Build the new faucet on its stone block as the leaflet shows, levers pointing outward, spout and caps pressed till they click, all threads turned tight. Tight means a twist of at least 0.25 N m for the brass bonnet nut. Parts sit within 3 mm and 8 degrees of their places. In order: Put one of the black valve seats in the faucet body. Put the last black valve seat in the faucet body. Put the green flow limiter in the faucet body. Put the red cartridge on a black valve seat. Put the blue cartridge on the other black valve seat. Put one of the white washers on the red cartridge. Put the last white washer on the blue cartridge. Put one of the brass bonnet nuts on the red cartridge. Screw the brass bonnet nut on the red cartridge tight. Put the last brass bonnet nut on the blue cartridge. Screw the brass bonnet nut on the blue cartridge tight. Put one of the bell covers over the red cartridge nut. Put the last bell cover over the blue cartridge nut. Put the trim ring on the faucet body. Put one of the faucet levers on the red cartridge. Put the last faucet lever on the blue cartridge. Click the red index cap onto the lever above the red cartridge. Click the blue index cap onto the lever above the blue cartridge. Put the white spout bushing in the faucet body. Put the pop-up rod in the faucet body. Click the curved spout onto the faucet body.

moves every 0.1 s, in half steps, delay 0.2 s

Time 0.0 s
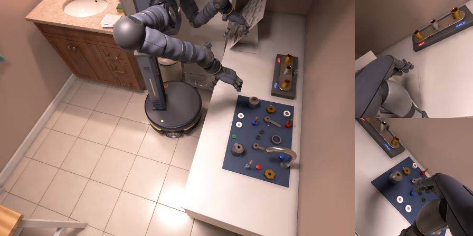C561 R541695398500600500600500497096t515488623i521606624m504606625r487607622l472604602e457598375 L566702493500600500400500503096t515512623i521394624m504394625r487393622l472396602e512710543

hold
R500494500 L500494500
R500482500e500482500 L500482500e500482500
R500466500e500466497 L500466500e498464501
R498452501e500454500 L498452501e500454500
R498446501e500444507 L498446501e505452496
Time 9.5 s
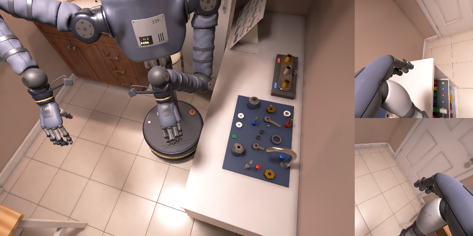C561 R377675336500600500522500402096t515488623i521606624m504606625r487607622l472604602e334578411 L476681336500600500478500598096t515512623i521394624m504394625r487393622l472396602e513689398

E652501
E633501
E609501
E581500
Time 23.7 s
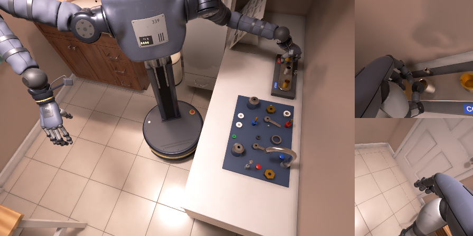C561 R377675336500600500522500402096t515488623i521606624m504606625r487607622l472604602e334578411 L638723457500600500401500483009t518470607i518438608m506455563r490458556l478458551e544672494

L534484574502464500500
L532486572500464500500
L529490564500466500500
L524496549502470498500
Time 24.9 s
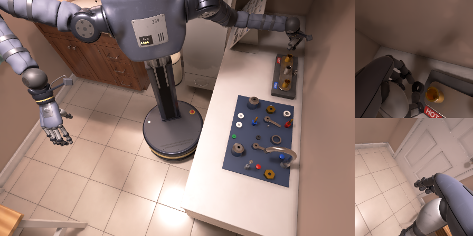C561 R377675336500600500522500402096t515488623i521606624m504606625r487607622l472604602e334578411 L651723483501600500419501441009t518470607i518438608m506455563r490458556l478458551e552672489

L494538494498500490500
L494542494498500490500e480516495
L496538496500500492500
L500528498
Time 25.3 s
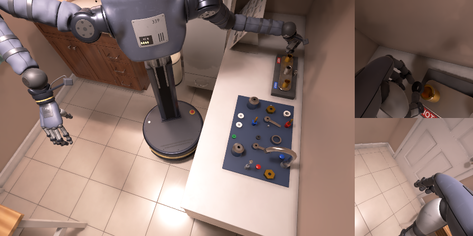C561 R377675336500600500522500402096t515488623i521606624m504606625r487607622l472604602e334578411 L650729482505600500419504441009t518470607i518438608m506455563r490458556l478458551e549675488

L500520500
L500512500
L500506502
hold
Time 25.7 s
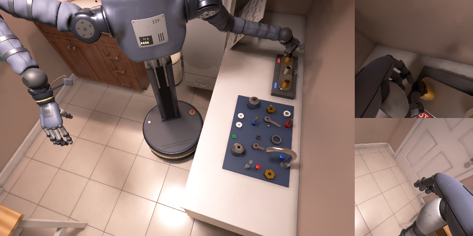C561 R377675336500600500522500402096t515488623i521606624m504606625r487607622l472604602e334578411 L650735481508600500419507441008t518470607i518438608m506455563r490458556l478458551e548677487

hold
L498500498
L498502498
L500504500
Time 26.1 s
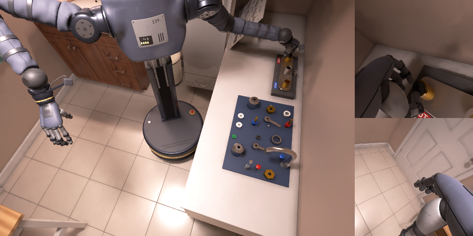C561 R377675336500600500522500402096t515488623i521606624m504606625r487607622l472604602e334578411 L650735481508600500419507441008t518470607i518438608m506455563r490458556l478458551e548677487

hold
L500502500
L500502500
hold
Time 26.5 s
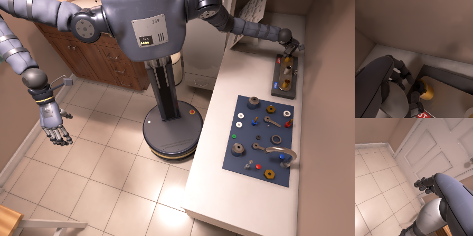C561 R377675336500600500522500402096t515488623i521606624m504606625r487607622l472604602e334578411 L650736481508600500419507441008t517470607i518439608m506455563r490458556l478458551e548677486

hold
hold
hold
L500498500
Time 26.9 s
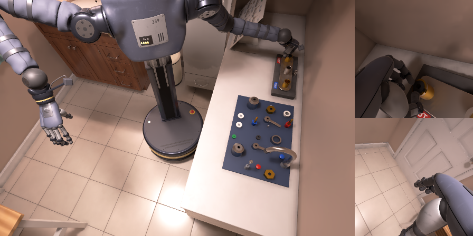C561 R377675336500600500522500402096t515488623i521606624m504606625r487607622l472604602e334578411 L650736482508600500419507441007t517470607i518439608m506455563r490458556l478458551e548677486

L500496500
L498498502
hold
hold
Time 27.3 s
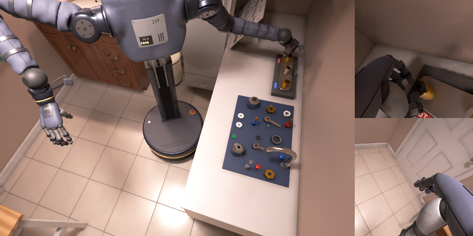C561 R377675336500600500522500402096t515488623i521606624m504606625r487607622l472604602e334578411 L650736482508600500419507441007t517470607i518439608m506455563r490458556l478458551e548677487

L500502500
hold
L502502498
L502502498
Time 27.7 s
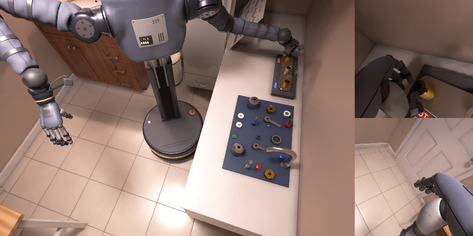C561 R377675336500600500522500402096t515488623i521606624m504606625r487607622l472604602e334578411 L649736482508600500419507441007t517469606i518440608m506455563r490458556l478458551e547677487

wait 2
Lt500499499i500503498
Lt501500500i500501500
L502500498t500502500i500498500
Lt500503500i500497500
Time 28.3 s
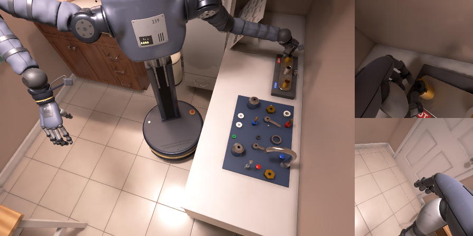C561 R377675336500600500522500402096t515488623i521606624m504606625r487607622l472604602e334578411 L649736482508600500419507441007t517469606i518440608m506455563r490458556l478458551e548677486

Lt499505501i499495500
Lt500502500i499495500m500501504r500502503l500500502
Lm500500506r500502506l501502505
Lm500500506
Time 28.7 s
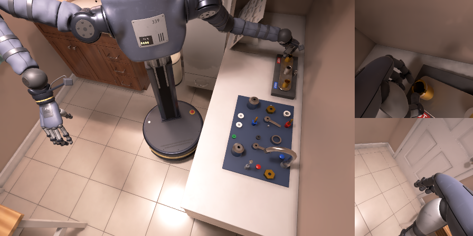C561 R377675336500600500522500402096t515488623i521606624m504606625r487607622l472604602e334578411 L650736481508600500419507442012t517472606i518436608m506455563r490458556l478458551e548677486

Lm500500505r500500504l500500503
Lm500501504r500499503l500502503
Lm500501504r500500502l501502503
Lr500500502l501501503
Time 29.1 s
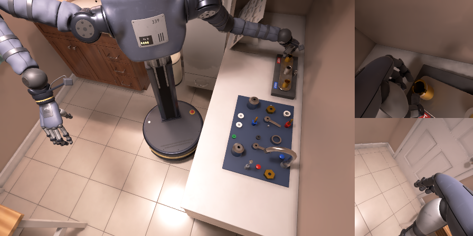C561 R377675336500600500522500402096t515488623i521606624m504606625r487607622l472604602e334578411 L650736482508600500419507442014t517473606i517433608m506456570r490460562l478459556e548677486

Lr500500502
L498492496l500500501
L496476492r500500501
L487470473500504500500t500504500i500496499
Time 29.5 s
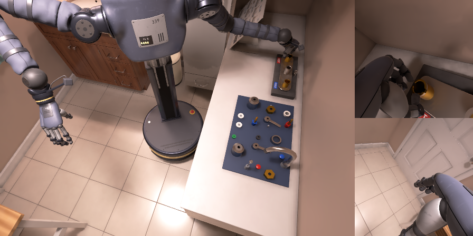C561 R377675336500600500522500402096t515488623i521606624m504606625r487607622l472604602e334578411 L650736482508600500419507441013t517473606i517433608m506457574r490460565l479461559e548677486

L471478442500512500500
L458488416500516502500i500497500
L453494404500518502500e478514495
L453496400500518502500e482514491
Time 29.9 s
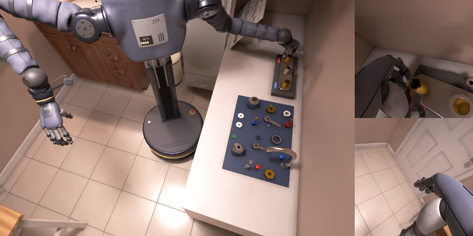C561 R377675336500600500522500402096t515488623i521606624m504606625r487607622l472604602e334578411 L645731473508600500416507446018t517476606i517430607m506457574r490460566l479461560e545678487

L453498400500518502500e485514487
L453498400500518502500
L451498401500518504500
L453496402500518504500
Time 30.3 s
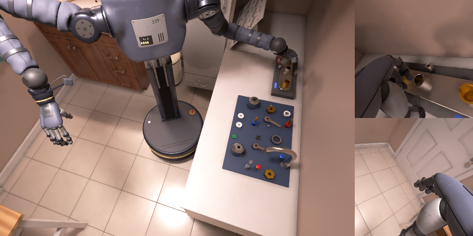C561 R377675336500600500522500402096t515488623i521606624m504606625r487607622l472604602e334578411 L635730451507600499410506458019t517477606i517429608m506457574r490460566l479461560e541681485

L453496402500518502500
L453498400500518502500e503516474
L453498400502518502500e509514470
L453498402502518502500e510516464
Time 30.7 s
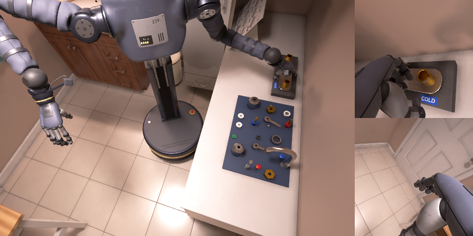C561 R377675336500600500522500402096t515488623i521606624m504606625r487607622l472604602e334578411 L624729430505600499405505470019t517477606i517429608m506457574r490460566l479461560e539685480

L453498402500518502500e508516460
L451496401500518504500
L451496399500518502500
L453496400500518502500
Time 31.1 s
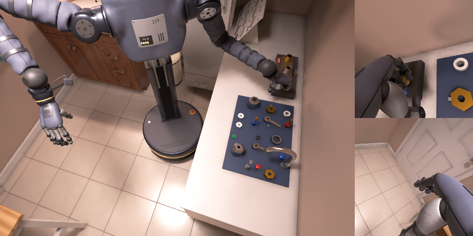C561 R377675336500600500522500402096t515488623i521606624m504606625r487607622l472604602e334578411 L614729408504600499401504483019t517477606i517429608m506457574r490460566l479461560e541689472

L453496402500518502500
L453498402500518502500e511512442
L451498401500518504500e511510438
L453498402500520502500e507510434
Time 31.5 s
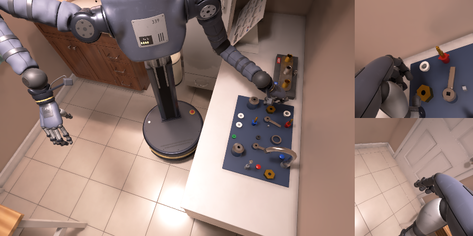C561 R377675336500600500522500402096t515488623i521606624m504606625r487607622l472604602e334578411 L603728387503600499400502496019t517477606i517429608m506457574r490460566l479461560e542692461

L453500402500522502500e505508434
L456508410500520502500
L464522426500514502500
L473544445500508502500
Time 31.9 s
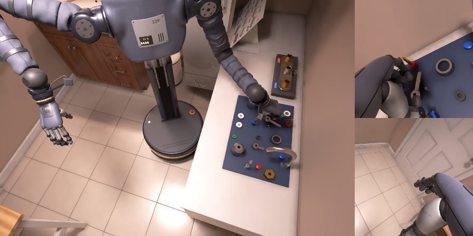C561 R377675336500600500522500402096t515488623i521606624m504606625r487607622l472604602e334578411 L593728366501600500401501511019t517477606i517429608m506457574r490460566l479461560e544695447

L482562463
L489566477
L495554490
L498534498
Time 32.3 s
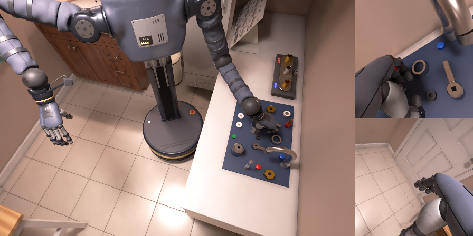C561 R377675336500600500522500402096t515488623i521606624m504606625r487607622l472604602e334578411 L587739355500600500401500516019t517477606i517429608m506457574r490460566l479461560e541696437

L500514502
hold
hold
hold
